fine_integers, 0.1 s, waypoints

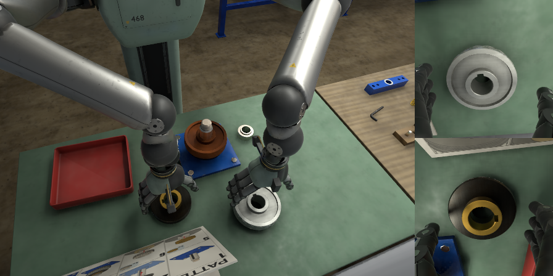R 540 -102 52, -1 0 -100, -2 -100 0, 126, tips 0 -75 144, 23 70 147, 0 72 146, -23 68 147. L 623 129 80, 1 0 -100, 18 98 0, 126, tips 0 85 140, 23 -77 145, 0 -79 143, -23 -78 144. Base. Camera 855 -131 716, -56 24 -80, 35 94 4
54023,-10190,5153,31377,-378,-214,12610,0,-7451,14445,2303,7006,14655,0,7245,14599,-2303,6827,14683,62272,12908,8047,2771,31218,-52,12610,0,8491,13969,2303,-7750,14458,0,-7907,14338,-2303,-7804,14419,0,0,0

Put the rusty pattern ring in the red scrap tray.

49997,-8869,7025,30990,-5261,-1114,12610,0,-8351,14045,2303,8176,14163,0,8245,14199,-2303,8242,14187,55583,16026,10738,8988,29297,-444,12610,0,8391,13969,2303,-8146,14202,0,-8235,14196,-2303,-8178,14192,8,-20,-4
